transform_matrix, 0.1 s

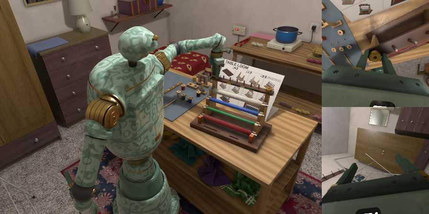R -229 -271 786, -80 45 40, -14 52 -85, 110. L 290 525 1069, 0 -1 -100, 64 -77 1, 38. Base. Camera 627 -808 1767, -40 73 -56, 90 44 -7
right matrix: 0.588 -0.140 -0.797 -0.229 0.730 0.515 0.449 -0.271 0.348 -0.846 0.405 0.786; gripper: 0.110
left matrix: 0.766 0.643 0.001 0.290 0.643 -0.766 -0.006 0.525 -0.003 0.005 -1.000 1.069; gripper: 0.038
base: 0.000 0.000 0.000

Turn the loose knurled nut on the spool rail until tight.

left matrix: 0.383 0.924 0.004 0.290 0.924 -0.383 -0.004 0.525 -0.003 0.005 -1.000 1.068
